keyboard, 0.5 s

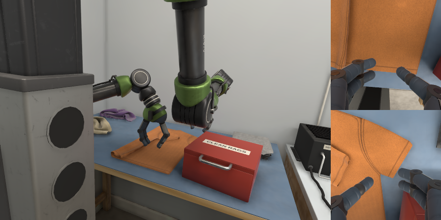R 177 301 879, 0 100 0, 92 0 -40, 41, tips 0 -30 145, 12 29 147, -12 28 147. L -25 314 701, -1 100 0, 92 1 -39, 34, tips 0 26 145, 12 -25 147, -12 -25 147. Base. Camera 397, 2 25 97, 100 -7 0

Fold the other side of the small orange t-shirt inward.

R> d14 f47 w11 L> d34 f34 s30
